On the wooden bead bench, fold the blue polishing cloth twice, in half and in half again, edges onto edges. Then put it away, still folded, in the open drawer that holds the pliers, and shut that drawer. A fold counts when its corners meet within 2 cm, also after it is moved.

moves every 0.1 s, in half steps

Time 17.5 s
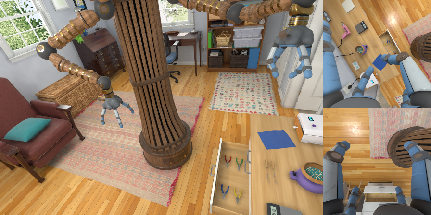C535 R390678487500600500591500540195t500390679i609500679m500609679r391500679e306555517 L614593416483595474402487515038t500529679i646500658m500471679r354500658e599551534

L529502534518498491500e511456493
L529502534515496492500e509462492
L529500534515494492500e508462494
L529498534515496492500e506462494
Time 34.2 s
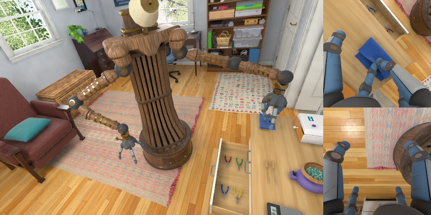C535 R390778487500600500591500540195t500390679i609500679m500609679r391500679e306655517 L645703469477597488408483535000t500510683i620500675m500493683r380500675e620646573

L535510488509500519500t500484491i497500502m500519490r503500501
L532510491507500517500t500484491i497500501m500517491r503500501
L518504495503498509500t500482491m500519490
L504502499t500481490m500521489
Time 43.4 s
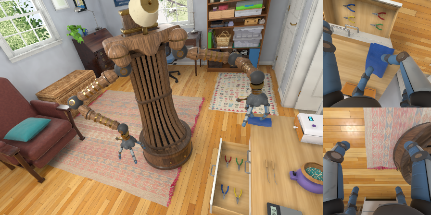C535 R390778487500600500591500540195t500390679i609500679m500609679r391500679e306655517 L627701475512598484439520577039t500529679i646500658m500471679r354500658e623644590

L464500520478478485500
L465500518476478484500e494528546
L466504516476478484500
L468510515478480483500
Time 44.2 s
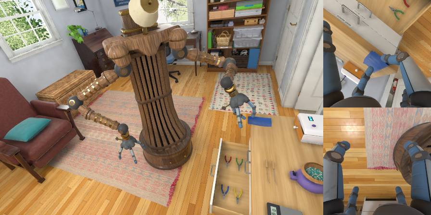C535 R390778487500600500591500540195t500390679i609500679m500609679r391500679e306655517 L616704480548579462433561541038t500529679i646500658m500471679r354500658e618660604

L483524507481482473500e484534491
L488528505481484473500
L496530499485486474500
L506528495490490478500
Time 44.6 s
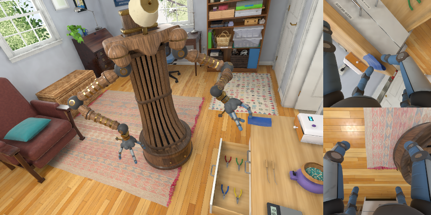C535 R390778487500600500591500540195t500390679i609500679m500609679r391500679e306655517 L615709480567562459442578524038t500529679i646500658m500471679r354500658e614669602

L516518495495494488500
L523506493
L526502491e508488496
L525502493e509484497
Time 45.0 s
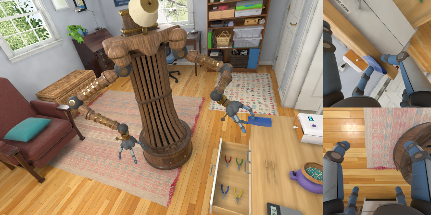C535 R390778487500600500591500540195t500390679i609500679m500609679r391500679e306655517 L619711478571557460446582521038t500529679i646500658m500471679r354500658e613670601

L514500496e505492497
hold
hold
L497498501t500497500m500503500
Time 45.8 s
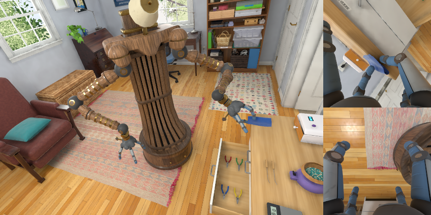C535 R390778487500600500591500540195t500390679i609500679m500609679r391500679e306655517 L621710478571557460446582521028t500523679i646500658m500476679r354500658e614669601

L495498503t500495500m500505500
L495498503499500497500t500495500m500506500
L493496502t500495500m500506500
L493496502t500495500m500506500
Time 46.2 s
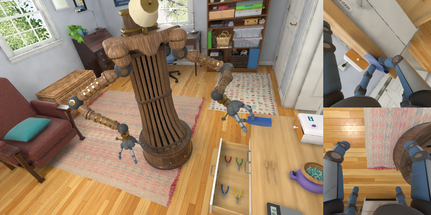C535 R390778487500600500591500540195t500390679i609500679m500609679r391500679e306655517 L620710478572557459447582520015t500517679i646500658m500482679r354500658e614669601

L495498503t500495500m500506500
L495498503t500495500m500506500
L497494503501500503500t500494499m500506499
L504484499506500514500t500494500m500507499
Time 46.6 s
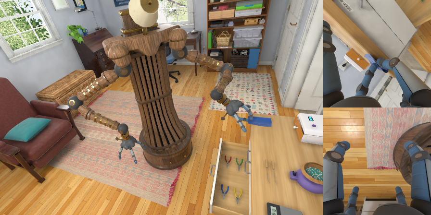C535 R390778487500600500591500540195t500390679i609500679m500609679r391500679e306655517 L619709479571557459446582521001t500510679i646500658m500489680r354500658e614669601

L511474497511500526500t500495500m500507501
L516470495513500533500t500494500m500508501e516470490
L519470493513500533500t500492499m500509498e517466486
L521472492513502533500t500491495i498500502m500514494r502500501e514468481
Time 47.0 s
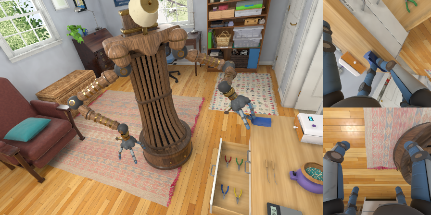C535 R390778487500600500591500540195t500390679i609500679m500609679r391500679e306655517 L622703477556575465429565527000t500509682i646500658m500490684r354500658e616664599

L524476491513502533500t500485491i494500505m500523489r505500505e513472479
L528478490513500533500t500482488i493500506m500528484r508500506e512472474
L531480489513500533500i492500506m500527485r508500506e511470470
L531486489513502533500i492500506r508500506e510470468
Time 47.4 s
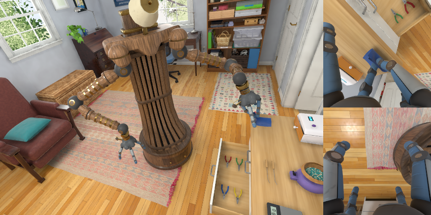C535 R390778487500600500591500540195t500390679i609500679m500609679r391500679e306655517 L627699475534590474416542533000t500510682i639500664m500492683r362500664e619657595

L531492487513502531500i492500506r508500505
L533496487513502531500i492500505r508500505
L534498485513500533500i492500505r508500505
L533500487513500531500i492500505r508500505
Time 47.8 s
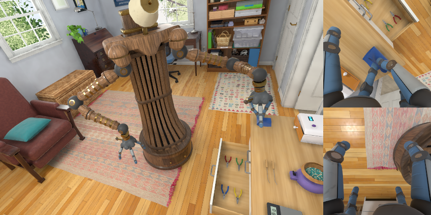C535 R390778487500600500591500540195t500390679i609500679m500609679r391500679e306655517 L634698472509598483409515538000t500511682i629500670m500493683r371500670e620652585

L533502487511502531500i492500505r508500505
L533506487510502528500i493500504r509500504
L531512487511500526500i496500502r508500504
L529516488511500524500i498500501
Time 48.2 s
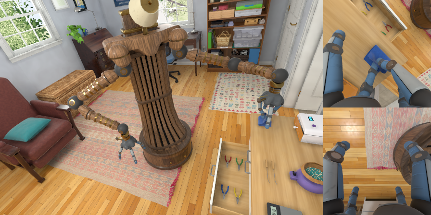C535 R390778487500600500591500540195t500390679i609500679m500609679r391500679e306655517 L641699469485599493409489539000t500511682i621500675m500493683r382500676e619647573

L531518487510500522500i498500501
L529520488509500519500
L526520489507498517500
L516512495505498510500i499500500
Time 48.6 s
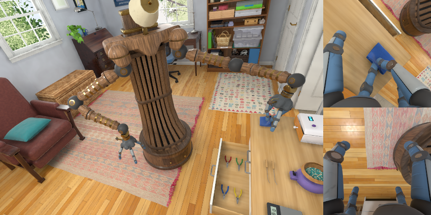C535 R390778487500600500591500540195t500390679i609500679m500609679r391500679e306655517 L647703466468595499412471538000t500510682i619500676m500492683r384500677e615642557

hold
L499500502501500498500i499500500
Li497500501
hold
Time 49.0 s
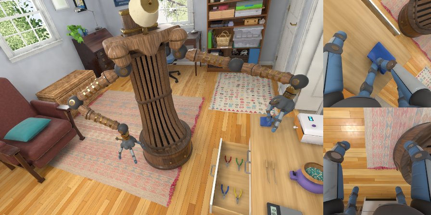C535 R390778487500600500591500540195t500390679i609500679m500609679r391500679e306655517 L648704466467594500412469537000t500510682i616500677m500492683r384500677e614641554

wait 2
Lt500481489i501500500m500525486r499500500
Lt500488492i510500495m500516491r490500495
Lt500499496i520500488m500497498r477500486
Lt500505497i522500486m500492496
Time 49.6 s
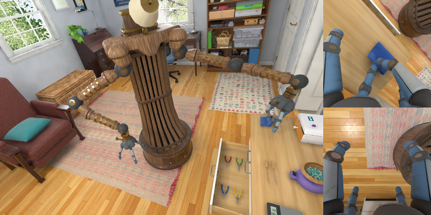C535 R390778487500600500591500540195t500390679i609500679m500609679r391500679e306655517 L648704466467595500412470537000t500511680i629500670m500491682r369500669e614641554

Lt500506498i516500489m500490497r484500489
Li511500492m500491497r489500491
Lt500502500i508500494m500496500
hold
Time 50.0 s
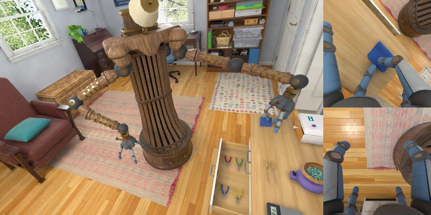C535 R390778487500600500591500540195t500390679i609500679m500609679r391500679e306655517 L648704466467595500412470537014t500516679i645500658m500483678r355500658e615641554

Lm500501501
L499500502
L502500501
L504500499
L504500499
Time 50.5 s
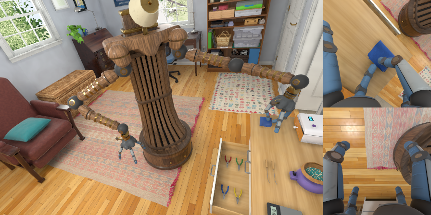C535 R390778487500600500591500540195t500390679i609500679m500609679r391500679e306655517 L649704466467594500412469537013t500516679i646500658m500484679r355500658e614640553

L504498499
L503494499
L498482499498500493500
L491470501498502487500e514490528
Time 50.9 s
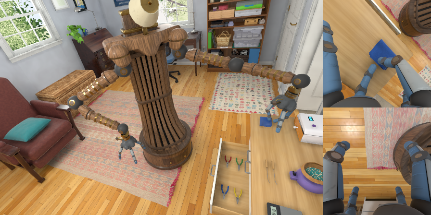C535 R390778487500600500591500540195t500390679i609500679m500609679r391500679e306655517 L650702465469595500412471537013t500516679i646500658m500484679r355500658e615639553

L478464504498502479500
L463464503500502473500
L455464505501502469500
L449462503500502466500
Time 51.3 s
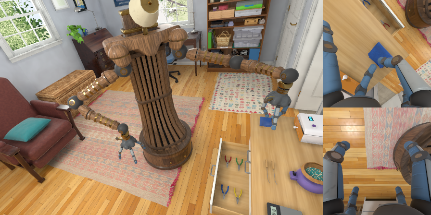C535 R390778487500600500591500540195t500390679i609500679m500609679r391500679e306655517 L644694466489599500408490539013t500516679i646500658m500484679r355500658e619639564

L461474503501500477500
L482490503500500492500
hold
hold
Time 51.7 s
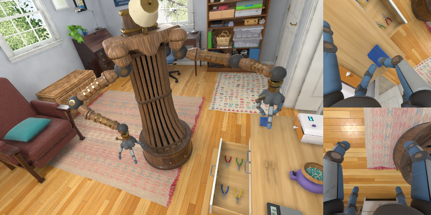C535 R390778487500600500591500540195t500390679i609500679m500609679r391500679e306655517 L640691466501600500408501539013t500516679i646500658m500484679r354500658e620639568

hold
hold
hold
L498498499
hold
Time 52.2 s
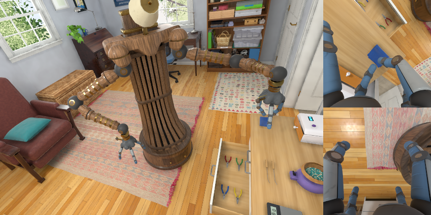C535 R390778487500600500591500540195t500390679i609500679m500609679r391500679e306655517 L640691466500600500408500539013t500516679i646500658m500484679r354500658e620639567

hold
L502524501500502500500
L506548502500504500500e495516496
L506552502e495516496
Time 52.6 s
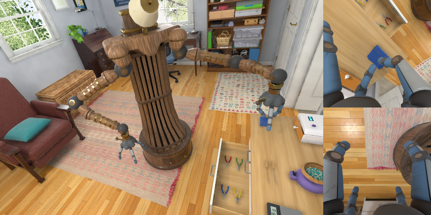C535 R390778487500600500591500540195t500390679i609500679m500609679r391500679e306655517 L640696466500600500409500540013t500516679i646500658m500484679r354500658e619641567

L506542502500502500500e495514496
L501534503e495512496
L497530501
L497526501
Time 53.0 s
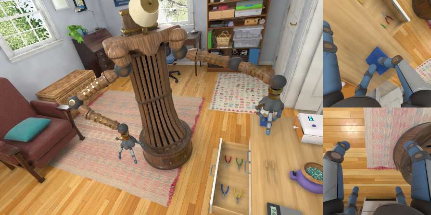C535 R390778487500600500591500540195t500390679i609500679m500609679r391500679e306655517 L641704466499600501409499541013t500516679i646500658m500484679r354500658e619644567

L497524501
L499514502
hold
L497506501
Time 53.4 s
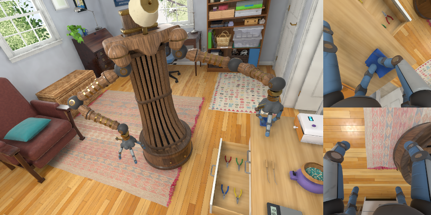C535 R390778487500600500591500540195t500390679i609500679m500609679r391500679e306655517 L641707466500600500409500541011t500516678i646500658m500485678r354500658e618646567

L497506501500502500500
L492506504500516500500m499498501
L486506506500530500500t500500501
L483506507500536500500t500500501
